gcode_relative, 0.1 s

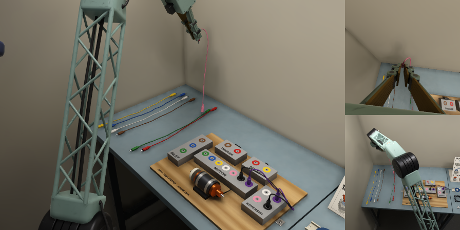R 544 -846 360, 0 -48 -87, -100 1 0, 11. Camera -551 133 897, 67 -51 -55, -62 -78 -4

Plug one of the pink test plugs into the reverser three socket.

G91 G1 X0.1 Y-0.3 Z0.7 A-0.2 B0.0 C-0.1 S0.0
